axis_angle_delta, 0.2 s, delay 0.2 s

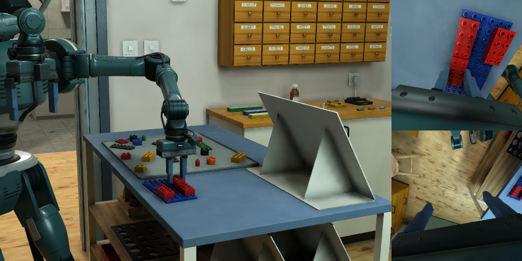R 369 -194 286, 0 0 -100, 0 100 0, 110. L 503 217 32, 0 -1 -100, -55 -84 0, 30. Base. Camera 1318 -1042 503, -50 84 -21, 86 51 0

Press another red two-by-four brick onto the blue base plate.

right position: 0.0 0.0 0.0
left position: 0.0 0.0 -1.3; gripper: 2.1
base: 0.0 0.0 0.0
